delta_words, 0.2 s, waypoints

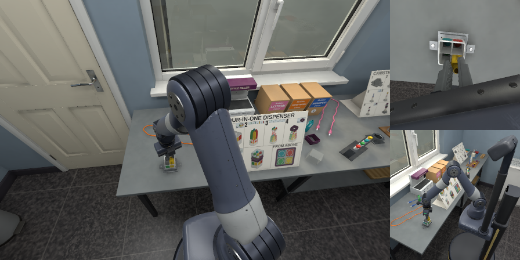R -120 672 419, -2 100 5, 88 0 48, 13. Base. Head -6 49. Camera 774, 0 75 66, 100 0 0

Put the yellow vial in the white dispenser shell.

R right 0 open 10 B500500500 E500500
